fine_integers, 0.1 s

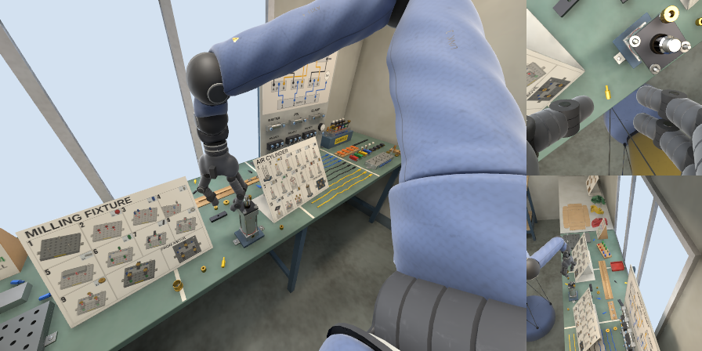R 562 -135 246, -1 1 -100, -58 -81 0, 41, tips 0 -32 176, 15 31 178, -15 31 178. Base. Camera 133 -46 634, 73 -39 -56, -47 -88 0
56243,-13497,24581,-29874,9634,136,4143,0,-3244,17621,1517,3150,17776,-1517,3149,17799,0,0,0

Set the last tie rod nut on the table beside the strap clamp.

58669,-18305,25134,-30003,9531,49,4151,0,-3237,17584,1517,3172,17759,-1517,3116,17806,-1,-2,2
